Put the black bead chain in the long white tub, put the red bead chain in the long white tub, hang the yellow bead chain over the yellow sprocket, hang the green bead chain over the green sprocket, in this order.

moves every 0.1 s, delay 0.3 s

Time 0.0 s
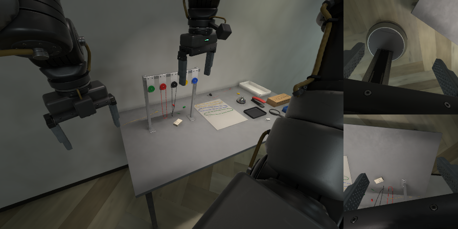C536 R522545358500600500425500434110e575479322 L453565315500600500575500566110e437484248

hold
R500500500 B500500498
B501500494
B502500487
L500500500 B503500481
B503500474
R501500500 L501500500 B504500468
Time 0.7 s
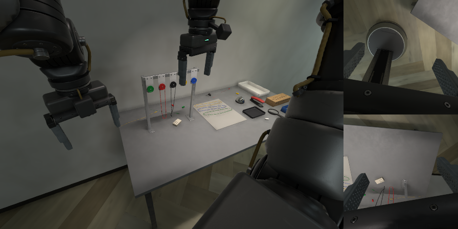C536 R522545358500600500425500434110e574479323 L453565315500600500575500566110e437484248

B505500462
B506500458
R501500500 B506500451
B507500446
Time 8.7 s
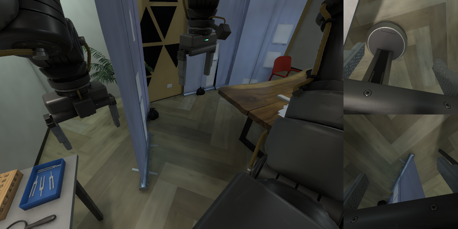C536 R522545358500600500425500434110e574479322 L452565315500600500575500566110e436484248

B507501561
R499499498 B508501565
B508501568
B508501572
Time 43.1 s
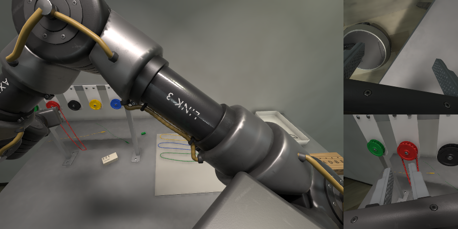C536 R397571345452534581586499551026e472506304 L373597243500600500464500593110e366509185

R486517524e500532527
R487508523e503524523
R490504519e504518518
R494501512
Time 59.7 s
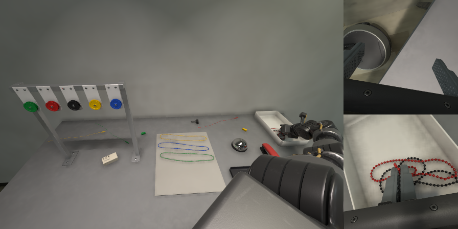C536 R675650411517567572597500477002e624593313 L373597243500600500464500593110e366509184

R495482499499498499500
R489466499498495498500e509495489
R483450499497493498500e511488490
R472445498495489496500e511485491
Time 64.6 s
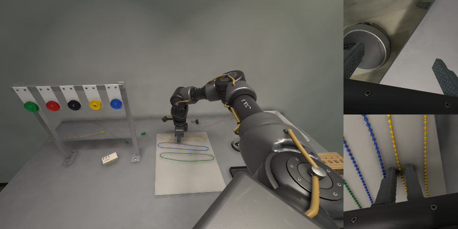C536 R513657396500600500506500600015e558557367 L373597243500600500464500593110e366509185

hold
hold
hold
R500502501
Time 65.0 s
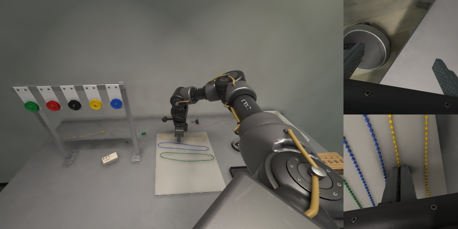C536 R513657396500600500506500600003e558557367 L373597243500600500464500593110e366509185

R500500501
R500495501501500500500
R500488501502499500500
R500479500504498501500
R500472499505497502500
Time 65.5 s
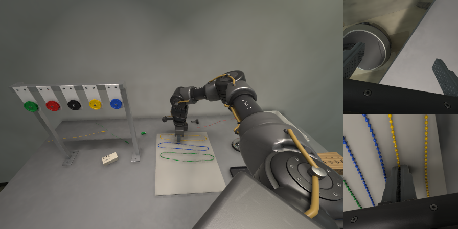C536 R513657395500600500506500600003e558557367 L373597243500600500464500593110e366509184

R501464500508495503500
R500458500510493504500e527477494
R501451500513492505500e533476491
R500445500516491506500e535480489
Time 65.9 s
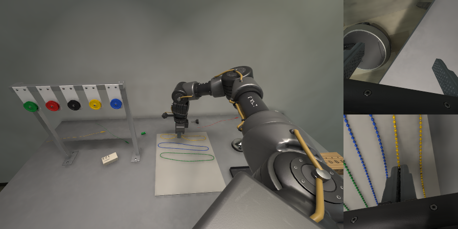C536 R513648396498600506502494600003e562553366 L373597243500600500464500593110e367509184

R500441499519489507500e538483486
R500436500520488508500
R500435499521487508500
R498435498521486508500
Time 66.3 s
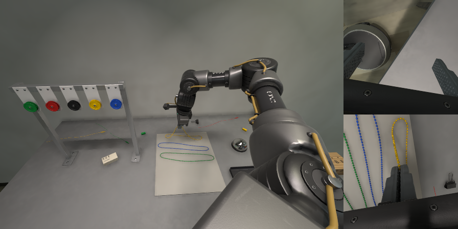C536 R513627396489596525492474596003e575544362 L373597243500600500464500593110e366509184

R495440495519487506500
R491445491517487505500
R486451485513487502500
R481456480510487500500e498480497
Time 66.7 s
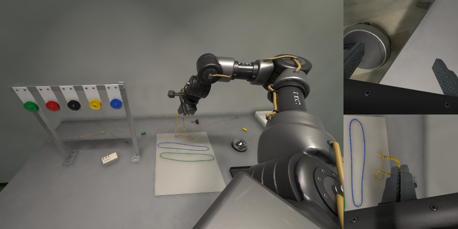C536 R513601395471583548479445581003e591540355 L373597243500600500464500593110e366509184

R475462474507488498500e487468500
R471468468504488497500e479458499
R466474462500488494500e469449498
R462479458498488491500e459443496
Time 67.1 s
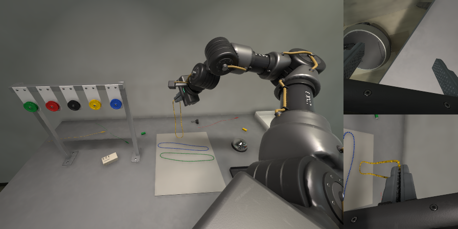C536 R507581388460572556468432565003e595536352 L373597243500600500464500593110e366509184

R458483455496488490500e449445494
R456485453495488489500
R453486455495488490500
R452487459496489491500
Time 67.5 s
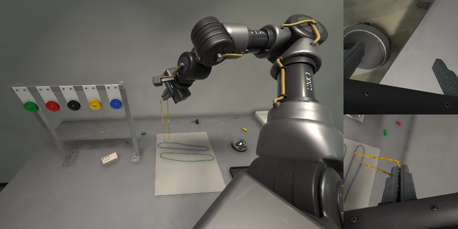C536 R493571373458576550451435558003e583517352 L373597243500600500464500593110e366509184

R450487466498489494500e446473488
R450488473499490496500e451479488
R453489481500491498500e458486490
R456489486501492500500e463492492
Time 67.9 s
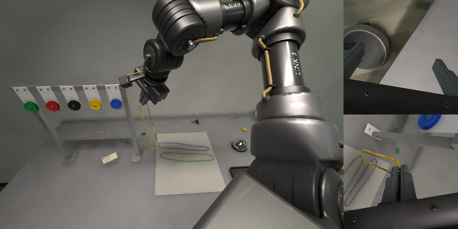C536 R474566356462584539434446553003e560499349 L373597243500600500464500593110e366509184

R460490492501493502500e470496494
R465493497502494503500e477499496
R472494502502496503500
R478496504502497503500
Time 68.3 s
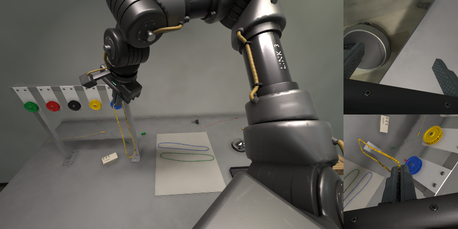C536 R455562348460585534427448544003e542493344 L373597243500600500464500593110e367509185

R485497504502498503500
R491498503
hold
R499499501500500501500
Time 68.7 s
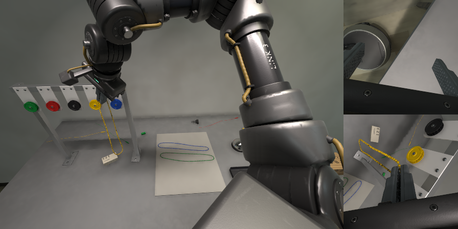C536 R444560349455583534427444539003e533493343 L374597243500600500464500593110e366509184

hold
hold
hold
hold
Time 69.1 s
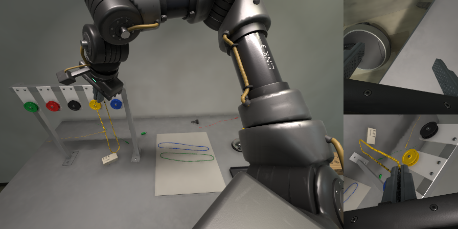C536 R442559350454582534427443538003e532493343 L373597243500600500464500593110e366509184

hold
hold
hold
hold
hold
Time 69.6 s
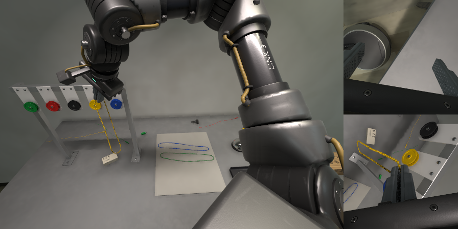C536 R442559350453582534427443538003e532493343 L373597243500600500464500593110e366509184

hold
R491501500
R481502500
R473503500
R470503500
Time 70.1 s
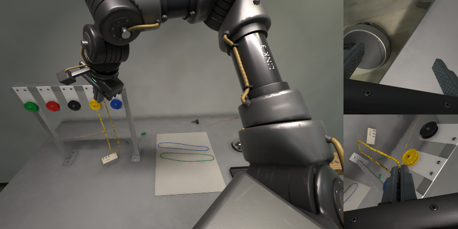C536 R442559350453582534427443538003e532493343 L373597243500600500464500593110e366509184

R470503501
R472503502
R477503508
R483504513
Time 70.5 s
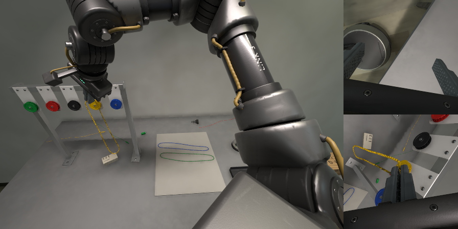C536 R433560350454582534427443538003e524494342 L374597243500600500464500593110e367509184

R493504516
R502503515
R511501511
R517499505
